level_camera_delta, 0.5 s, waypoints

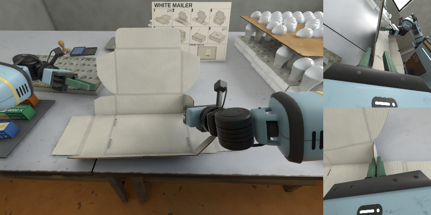R 94 351 360, -28 51 81, 96 13 24, 2. L -259 307 426, 95 27 -16, 1 -53 -85, 35. Base. Head 6 44. Camera 1150, 0 69 72, 100 0 0

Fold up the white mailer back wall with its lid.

R501501500500500499498 L585527488494504509500 B500500500
